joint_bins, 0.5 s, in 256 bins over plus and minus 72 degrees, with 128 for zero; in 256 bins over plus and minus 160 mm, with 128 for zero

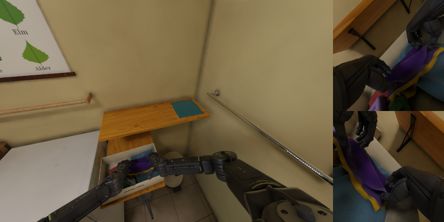R joints 45 28 -89 81 -10 -40 86, 554 -70 42, 27 7 -96, 93 25 28, 22, tips 12 22 104, 18 57 105, 3 57 105, -11 57 102, -23 59 92. L joints 42 31 -83 88 -8 -44 79, 544 67 65, 27 -8 -96, -93 25 -28, 21, tips 13 -22 105, 18 -56 105, 4 -57 105, -10 -57 102, -23 -59 92. Torso joints 805. Base. Head -20 35. Camera 137 -30 751, 76 -28 -58, -34 -94 0

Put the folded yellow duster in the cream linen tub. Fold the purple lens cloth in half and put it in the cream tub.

129 128 127 129 133 127 125 96 128 125 128 128 130 128 128 131 128 128 131 128 128 131 128 129 128 127 130 133 126 125 94 128 130 128 128 126 128 128 126 128 128 125 128 128 126 128 128 128 128 128 128 128
